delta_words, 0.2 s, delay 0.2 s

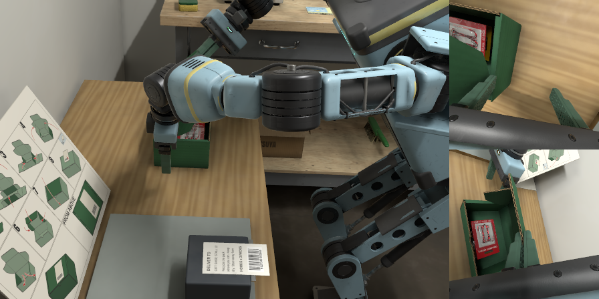R -45 493 1179, -66 63 -41, -69 -72 1, 2. L -100 652 1005, -1 96 28, -1 28 -96, 91. Base. Camera 1450, 3 54 84, 100 -5 0

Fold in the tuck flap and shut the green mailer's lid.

R right 11 down 16 ccw 1 tipleft 18 close 2 L down 15 near 2 tipnear 2 close 1 B500500500
